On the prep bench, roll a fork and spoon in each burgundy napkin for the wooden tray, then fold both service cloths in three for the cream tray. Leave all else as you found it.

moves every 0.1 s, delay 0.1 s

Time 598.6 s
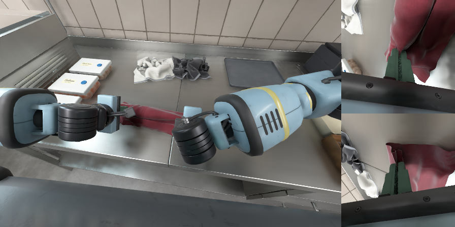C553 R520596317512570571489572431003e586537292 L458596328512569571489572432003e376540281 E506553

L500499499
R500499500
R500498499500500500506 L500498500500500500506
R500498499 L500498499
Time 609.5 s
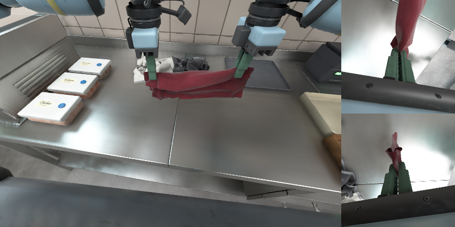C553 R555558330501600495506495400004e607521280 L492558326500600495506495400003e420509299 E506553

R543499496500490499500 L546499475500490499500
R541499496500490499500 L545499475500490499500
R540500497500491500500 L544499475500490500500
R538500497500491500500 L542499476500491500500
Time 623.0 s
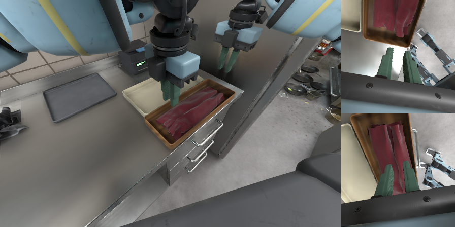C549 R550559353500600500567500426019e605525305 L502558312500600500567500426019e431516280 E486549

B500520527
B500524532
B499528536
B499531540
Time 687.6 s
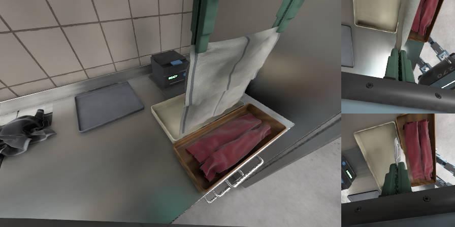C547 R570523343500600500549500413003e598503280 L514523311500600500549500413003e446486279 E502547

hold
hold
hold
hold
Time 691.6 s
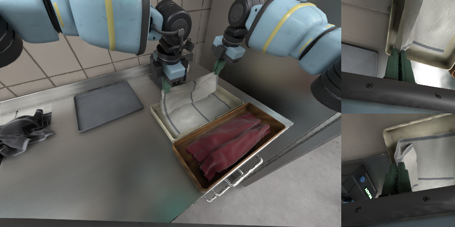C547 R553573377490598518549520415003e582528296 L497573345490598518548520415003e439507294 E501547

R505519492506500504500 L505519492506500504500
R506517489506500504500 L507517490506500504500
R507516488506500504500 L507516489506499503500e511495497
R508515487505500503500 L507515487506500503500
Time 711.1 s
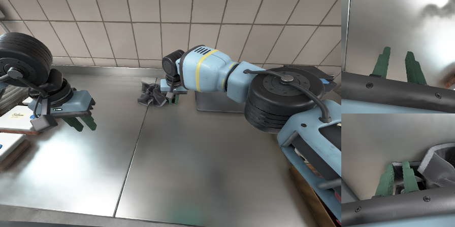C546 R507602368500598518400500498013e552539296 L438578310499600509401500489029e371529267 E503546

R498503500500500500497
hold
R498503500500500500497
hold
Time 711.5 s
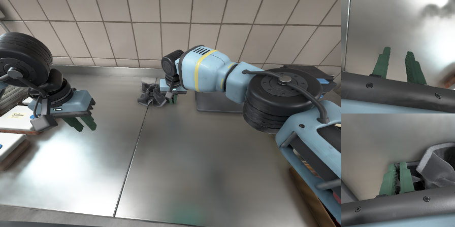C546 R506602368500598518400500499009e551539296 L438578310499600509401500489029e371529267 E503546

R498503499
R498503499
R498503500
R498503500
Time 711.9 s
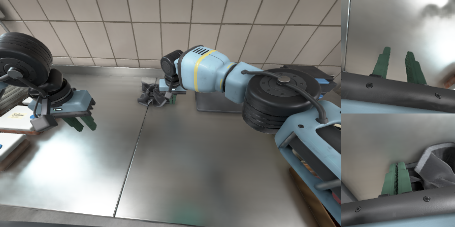C546 R506602368500598518400500499003e550539296 L438578310499600509401500489029e371529267 E503546

hold
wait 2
R500497499
R501491498
R504485498
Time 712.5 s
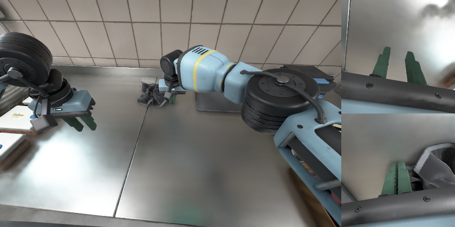C546 R505601368500598518400500499003e550539296 L438578310499600509401500489029e371528267 E503546

R505482497
R507479495
R508476494
R511473493499501500500e516479499
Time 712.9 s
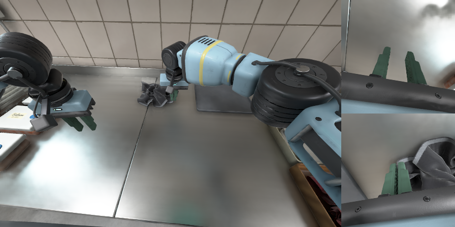C546 R507595367500598518400500499003e555534296 L438578310499600509401500489029e371528267 E503546

R512470492499502500500
R516465490499503500500
R521461487498505500500
R525460485498506500500
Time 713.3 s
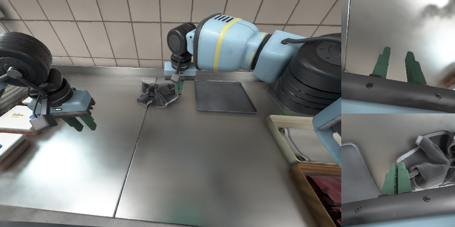C546 R513580362500599517400500501003e563525295 L438578310499600509401500489029e371528267 E503546

R525463482499505500500e527474491
R523472480498505500500e527476488
R520482479498505500500e525484490
R516492476498506500500
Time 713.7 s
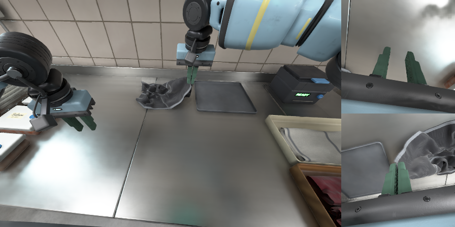C546 R522565356501599515400500509003e575514291 L438578310499600509401500489029e371528267 E503546

R513499473497508500500
R511503471497508500500
R509506469498508500500
R508509469498507500500
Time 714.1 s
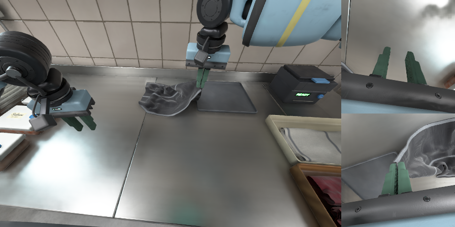C546 R529562343503599512402500521003e586510287 L438578309499600509401500489029e371528267 E503546

R507511470498506501500e519496491
R505513472498506501500
R504512476498505500500
R502508486
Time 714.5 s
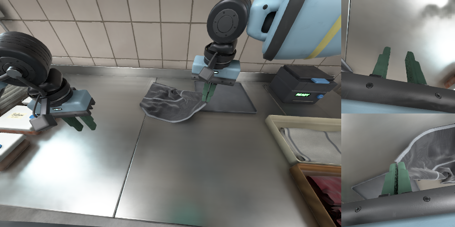C546 R532567330503600509405500531003e595509283 L438578310499600509401500489029e371528267 E503546

hold
R500500500
R500500500
hold
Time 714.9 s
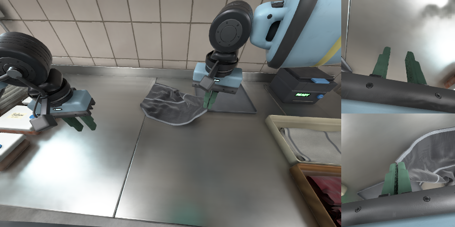C546 R533569326503600508405500532003e597509282 L438578310499600509401500489029e371528267 E503546

hold
R500506490500502500500
R501511480499504500500
R501514475499504501500
R501516472499504501500
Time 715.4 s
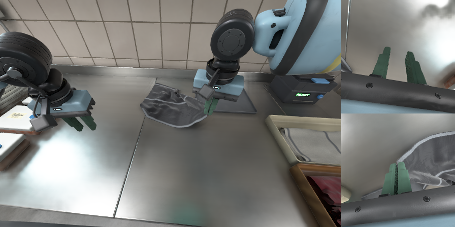C546 R533572320503600507407500536003e599510281 L438578310499600509401500489029e371528267 E503546

R501517470499505500500e508499495
R501517469498506500500e506499496
R500516470498507501500e506501497
R498515471498508501500e503501499
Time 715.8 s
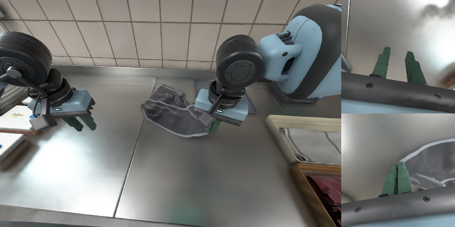C546 R533580307503600505410500544003e602510280 L438578310499600509401500489029e371528267 E503546

R490515472498510501500e495500503
R480514473497511501500e485499508
R472513475497511502500
R467511478498511502500
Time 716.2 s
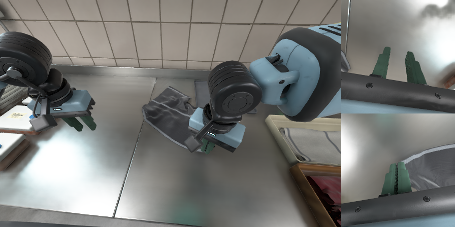C546 R527586295502600502418500557003e600510281 L438578309499600509401500489029e371528267 E503546

R467510483498511501500
R468509487498511501500
R469507491499510501500
R469506492500509500500e466497507
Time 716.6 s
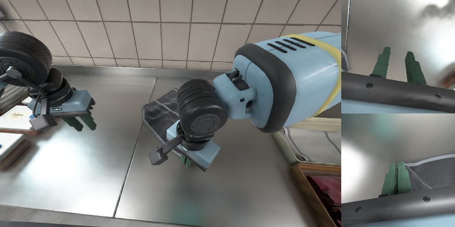C546 R512591288500600500429501570003e586510287 L438578309499600509401500489029e371528267 E503546

R470505494500509500500
R472504495500508500500
R475503497500507501500
R479502498500505501500
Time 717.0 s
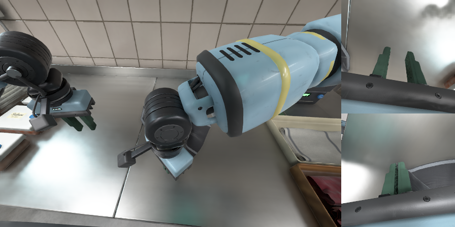C546 R499593286501600500438501579003e572510289 L438578309499600509401500489029e371528267 E503546

R488501499500503500500
hold
hold
hold
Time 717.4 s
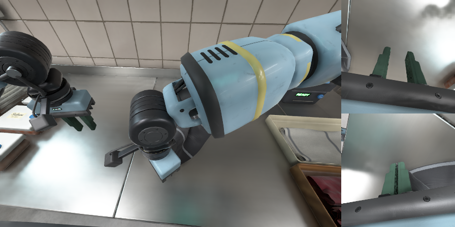C546 R495593285501600500442501581003e566511290 L438578309499600509401500489029e371528267 E503546

hold
hold
R500500501
hold
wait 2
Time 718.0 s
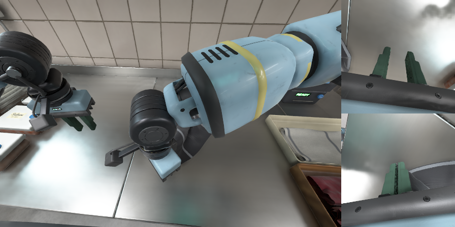C546 R495593286500600500441500581003e566511290 L438578309499600509401500489029e371528267 E503546

Re502504502
Re506517507
Re508528510
Re508532510
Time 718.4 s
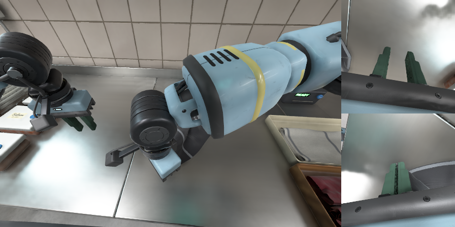C546 R495593286501600500441501581003e567514292 L438578310499600509401500489029e371528267 E503546

R500499500e507533509
Re504531507
R500500501e505533506
Re502535505 Le501497500
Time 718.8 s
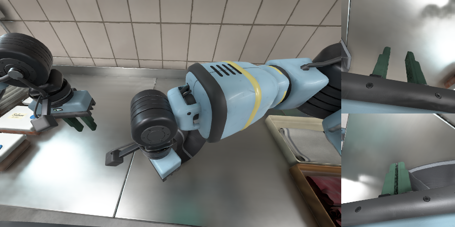C546 R495593285501600499441501581003e570528295 L438578309499600509401500489029e371528267 E503546

R496499500501500501500e499528503 L497498500
R489501499501499501500e488514501 L491499498
R481503497500498500500 L483500496
R475503496500498499500 L477499496
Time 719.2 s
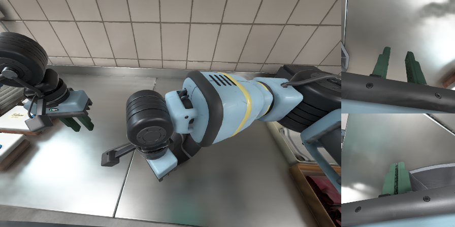C546 R492594286500600500441500580003e569540297 L435578309499600509401500489029e369528266 E503546

R472505496500498500500 L473499495
R470505497500498500500 L471497495
R470506496500497500500 L471497495
R471507496500496500500 L471498495
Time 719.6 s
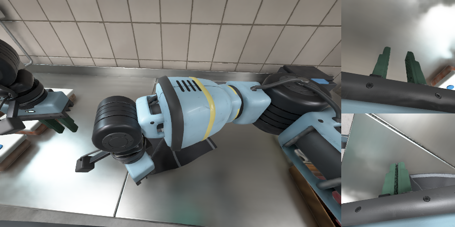C546 R481596284501600500438501579003e556541297 L425578307499600509401500490029e364532256 E503546

R472508497500496501500 L471498495
R474508497500497501500 L472498495
R478508497500497500500 L475498495
R481507497501497500500 L479499496
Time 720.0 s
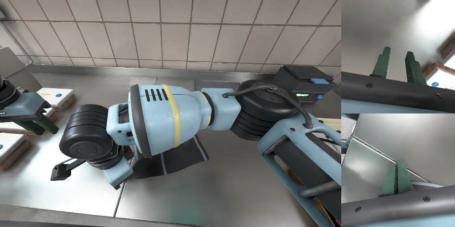C546 R467600283501600500434501575003e544544295 L411576305500600509401501490029e359536246 E503546

R486506498e486507496 L485499497
L493499499
hold
hold
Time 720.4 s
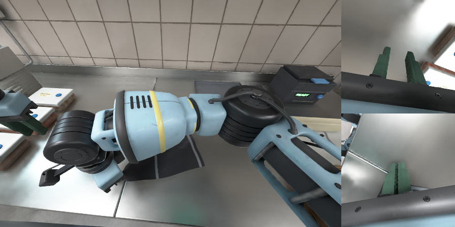C546 R463601282501600500432500574003e538546293 L406576304500600509401501490029e357538241 E503546

R500500500
hold
R500500500499500500506
R500500500
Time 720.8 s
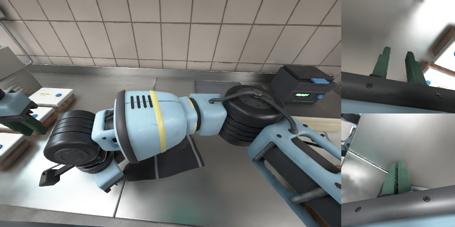C546 R463601282501600500432500574005e538546293 L406576304499600509401500490029e357538241 E503546

R500500500500500500508
hold
R500499500500500500508
R500498500
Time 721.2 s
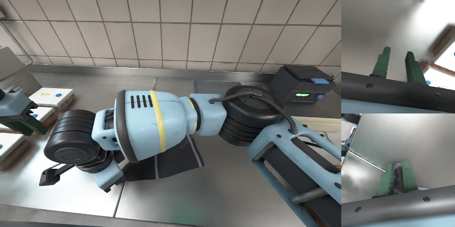C546 R463601282501600500432500574022e538546293 L406576304499600509401500490029e357538241 E503546

R500497500500500500504
R500494500
R500491500e500502500
R500488501501498500500e500504500
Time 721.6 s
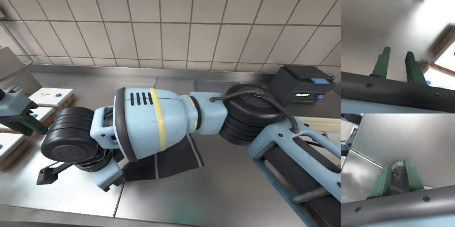C546 R463599282500600500432500574028e538545293 L406576304499600509401500490029e357538241 E503546

R502487501501497500500e499502500
R504486501501497499500
R506484502501496499503
R508484504501496499500
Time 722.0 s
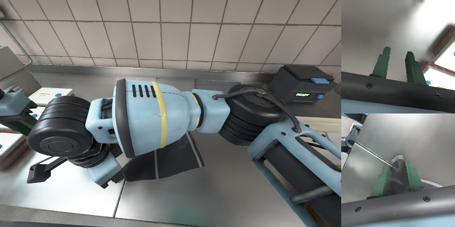C546 R464593282501600501429500570028e539545293 L406575304499600509401500490029e357538241 E503546

R510485505501495499500
R512488505501492499500
R515491506501489499500e513488503
R519493509501487499500e521482504
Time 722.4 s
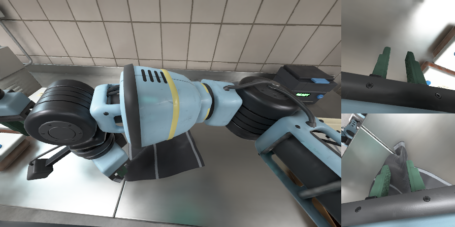C546 R468587284502600503422500563031e542542294 L406576304499600509401500490029e357538241 E503546

R524494511501485499500e524485504
R529494514501484499500
R533494516501484500500 L500500500
R537495519501485500500
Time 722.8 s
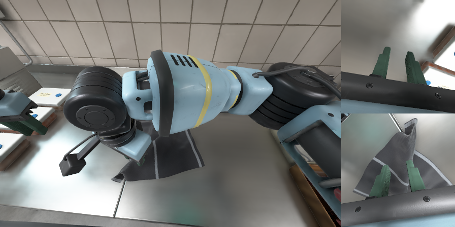C546 R478584289502600505411500546031e553536296 L406576304499600509401500490029e357538241 E503546

R541495521501485499500
R544496522501485499500
R546496523501485500500
R547497523501486499500
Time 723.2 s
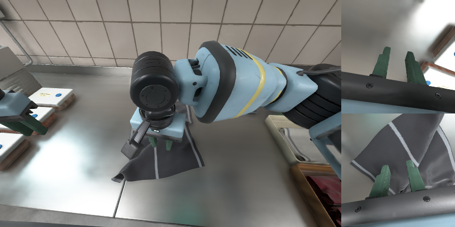C546 R499582299501600507402499520031e572537296 L406576304499600509401500490029e357538241 E503546

R547498523501487499500e546499489
R545498523501487499500
R544498522501488499500
R540500520501490500500
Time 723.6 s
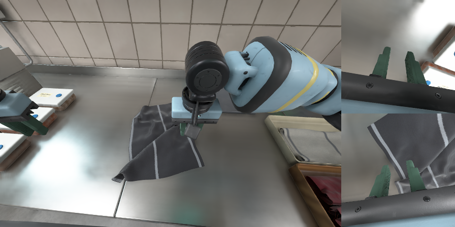C546 R519581309500600508400500500031e592538292 L406576304499600509401500490029e357538241 E503546

R535500518501492500500
R522500511501495499500
hold
R500500500
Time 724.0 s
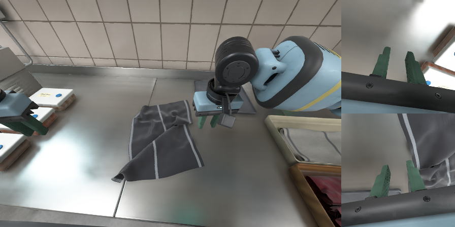C546 R532581315499600509401500490031e604540287 L406576304499600509401500490029e357538241 E503546

hold
hold
B494500500
B481501502
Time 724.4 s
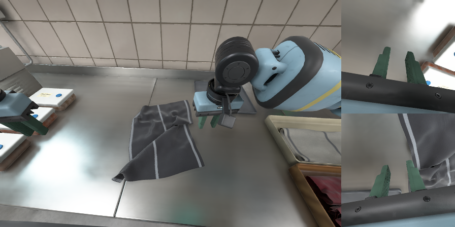C546 R532581315500600509401500490031e604540287 L406576304499600509401500490029e357538241 E503546

L499499498500500500500 B466503503
L499498495 B453504504
B446504505
B446504506
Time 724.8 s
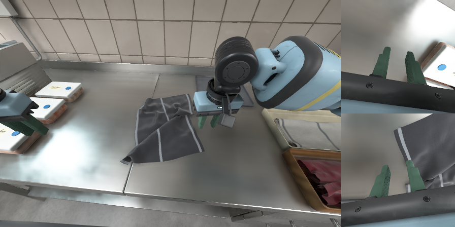C546 R532581315500600509401501490031e605540289 L406576304499600509401500490029e358538245 E503546

B451504505
B459503504
B472502503
B488501501
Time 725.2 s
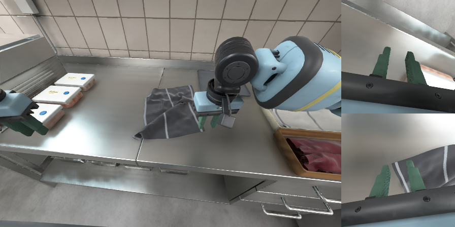C546 R532581315500600509401501490031e605540289 L406576304499600509401500490029e358538244 E503546

hold
hold
hold
hold
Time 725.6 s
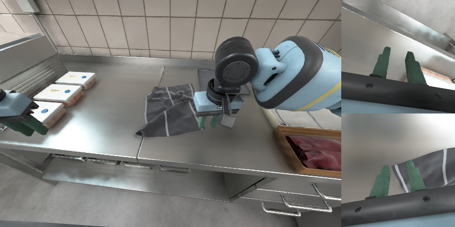C546 R532582315500600509401500490031e604540286 L406576304499600509401500490029e357538240 E503546

hold
hold
hold
R500502502 L511502503
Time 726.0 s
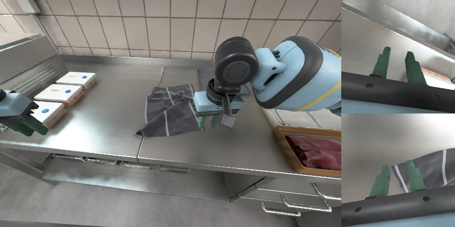C546 R532581315500600509401501490031e604540287 L406576304499600509401500490029e357538241 E503546

R499503504500499500500 L523504505500501500500
R499505506 L531506508500502500500
R499506508500498500500 L536507510500502500500
R499506508 L540507511500502500500
